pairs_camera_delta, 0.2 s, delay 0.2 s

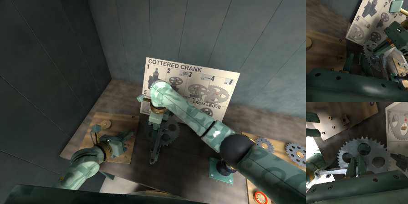R 15 110 641, -6 70 71, 28 -67 69, 7. L -111 137 610, 49 -27 83, 87 4 -50, 22. Base. Head 5 52. Camera 690, 0 -62 -79

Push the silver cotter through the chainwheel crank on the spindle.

R: position x=+1 y=-1 z=+0 rotation rx=+0.0 ry=+0.4 rz=-0.4 grip=+15 | L: position x=+1 y=+0 z=+0
